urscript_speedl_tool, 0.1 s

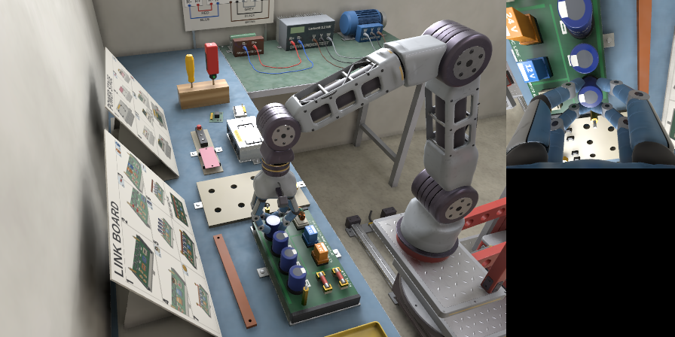R 46 653 625, -1 100 -8, -98 -3 -17, 16, tips 20 -16 145, 18 16 145, -18 5 142, -18 -5 142. Base. Camera 715, 0 62 79, 100 0 0

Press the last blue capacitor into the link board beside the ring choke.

speedl(in_tool([-0.001, 0.001, 0.008, 0.00, 0.00, 0.00]), a=5)
rq_move(253)
set_thumb([0.000, 0.000, 0.000])
set_index([0.000, 0.000, 0.000])
set_middle([0.000, 0.000, 0.000])
set_ring([0.000, 0.000, 0.000])
set_base([0.000, 0.000, 0.00])
